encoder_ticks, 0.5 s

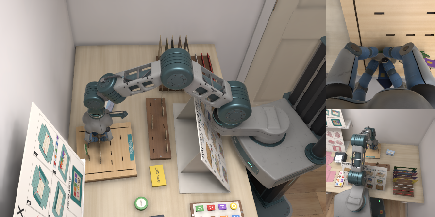R joints 22 0 45 82 3 52 -54, 647 -247 859, 2 -5 -100, 87 50 -1, 21, tips 0 -20 157, 20 0 157, 0 20 157, -20 0 157. Torso joints 588. Base. Camera 776 471 2017, -29 -52 -80, -91 40 7
2296,2044,2556,2977,2087,2636,1430,21,0,-20,157,20,0,157,0,20,157,-20,0,157,588,0,0,2048

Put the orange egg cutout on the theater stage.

2297,2044,2474,3029,2089,2671,1426,28,0,-23,157,23,0,157,0,24,157,-24,0,157,588,0,0,2048
